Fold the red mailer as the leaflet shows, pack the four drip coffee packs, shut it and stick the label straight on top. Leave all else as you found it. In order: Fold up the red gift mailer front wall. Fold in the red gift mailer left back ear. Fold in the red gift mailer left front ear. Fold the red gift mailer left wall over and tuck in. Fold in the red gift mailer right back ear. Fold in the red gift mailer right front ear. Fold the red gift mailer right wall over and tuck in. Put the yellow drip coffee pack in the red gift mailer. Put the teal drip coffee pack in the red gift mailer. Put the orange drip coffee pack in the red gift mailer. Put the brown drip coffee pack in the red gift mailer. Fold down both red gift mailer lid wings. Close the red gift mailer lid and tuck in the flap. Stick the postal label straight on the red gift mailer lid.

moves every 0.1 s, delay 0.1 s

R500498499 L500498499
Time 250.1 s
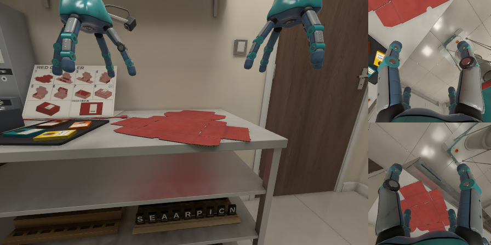C515 R551491329500600500400500496126t500427623i572500623m500572623r428500623e606468294 L454494327500600500600500504126t500573623i573500623m500427623r427500623e398467290 E497515

R500496499 L500496499
R500490499e501489498 L500490499e500490498
R500482498e501479496 L500482498e499481497
R500476498501500500500e501472495 L500476498501500500500e499476497
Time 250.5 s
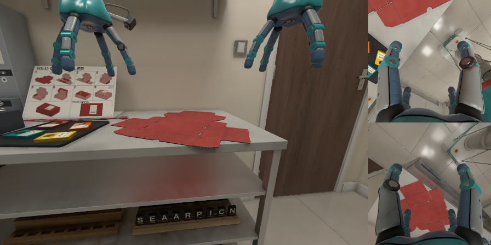C515 R551491329500600500400500496126t500427623i572500623m500572623r428500623e605469293 L454494327500600500600500504126t500573623i573500623m500427623r427500623e398468290 E497515

R500474499e500471496 L500473499e501474497
R500472500e500471496 L500473500e502473497
R500478499e500478497 L500478499e501478498
R500479498e500479498 L500479499e501479498
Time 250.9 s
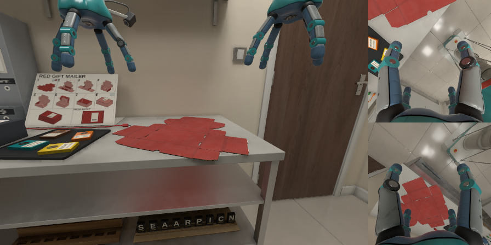C515 R551489329500600501400500496126t500427623i572500623m500572623r428500623e605465292 L454492327500600500600500504126t500573623i573500623m500427623r427500623e399465289 E497515

R500478499e500477497 L500478499e501477498
R500481499e500480498 L500482499e500481498
R500481499e500481498 L500482499e500482498
R500482500e500481498 L500482499e501482499
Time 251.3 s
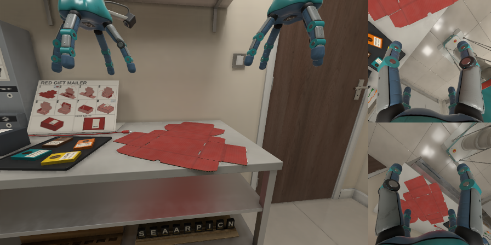C515 R551489329500600500400500496126t500427623i572500623m500572623r428500623e605465291 L454493327500600500600500504126t500573623i573500623m500427623r427500623e399465288 E497515

R501483499e500481498 L500482499e500483499
R500484499e501482498 L500484499e500482499
R500488499e501484498 L500488499e499484499
Re501491499
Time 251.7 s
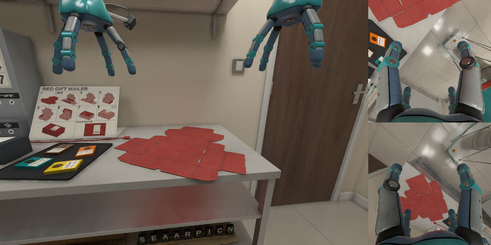C515 R551491329500600500400500496126t500427623i572500623m500572623r428500623e605464290 L454494327500600500600500504126t500573623i573500623m500427623r427500623e399465287 E497515

hold
hold
hold
R500497499500500500500 L500497499500500500500
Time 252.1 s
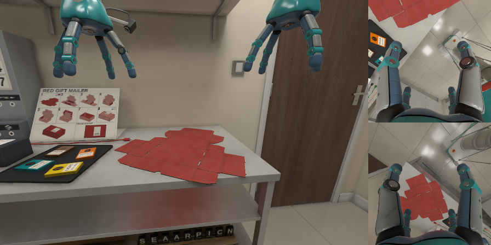C515 R551492329500600500400500496126t500427623i572500623m500572623r428500623e606463290 L454495327500600500600500504126t500573623i573500623m500427623r427500623e399464287 E497515

R500499498501499500500t500505500i495500500m500495500r505500500 L500499498501497500500t500495500i495500500m500505500r505500500
R501505497505497498500t500512500i488500500m500488500r512500500e506496496 L497503497504486501500t500488500i488500500m500512500r512500500e490489493
R503511495508495496500e511492492 L492507495507474501500t500488500i488500500m500512500r512500500e484481488
R503513493510493496500t500510499i490500499m500490499r510500499e512492491 L491509493509470500500t500490500i489500500m500511500r511500500e483487488
